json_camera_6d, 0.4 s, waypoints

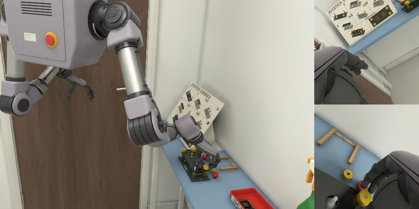R 209 262 1147, -6 94 33, 99 2 12, 30, tips 15 25 124, 23 70 125, 5 69 125, -12 42 59, -27 39 53. L -400 -25 1379, -6 94 33, -94 7 -34, 96, tips 15 12 123, 26 -105 124, 5 -106 125, -16 -106 122, -40 -102 103. Base. Camera 1484, 6 -94 -34
{"right": {"position": [0.209, 0.262, 1.147], "rotation": [-0.111, -0.331, 0.937, 0.992, 0.019, 0.124], "gripper": 0.030, "thumb": [0.015, 0.025, 0.124], "index": [0.023, 0.070, 0.125], "middle": [0.005, 0.069, 0.125], "ring": [-0.012, 0.042, 0.059], "little": [-0.027, 0.039, 0.053]}, "left": {"position": [-0.400, -0.025, 1.379], "rotation": [0.343, 0.332, -0.878, -0.938, 0.066, -0.341], "gripper": 0.096, "thumb": [0.015, 0.012, 0.123], "index": [0.026, -0.105, 0.124], "middle": [0.005, -0.106, 0.125], "ring": [-0.016, -0.106, 0.122], "little": [-0.040, -0.102, 0.103]}, "base": [0.000, 0.000, 0.000]}

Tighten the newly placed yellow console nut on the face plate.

{"right": {"position": [0.209, 0.261, 1.146], "rotation": [-0.805, -0.244, 0.541, 0.591, -0.240, 0.770], "gripper": 0.030, "thumb": [0.015, 0.024, 0.124], "index": [0.023, 0.070, 0.125], "middle": [0.005, 0.070, 0.124], "ring": [-0.012, 0.041, 0.065], "little": [-0.027, 0.038, 0.058]}, "left": {"position": [-0.400, -0.026, 1.379], "rotation": [0.356, 0.333, -0.873, -0.933, 0.067, -0.355], "gripper": 0.096, "thumb": [0.015, 0.012, 0.123], "index": [0.026, -0.105, 0.124], "middle": [0.005, -0.106, 0.125], "ring": [-0.016, -0.106, 0.122], "little": [-0.040, -0.102, 0.103]}, "base": [0.000, 0.000, 0.000]}
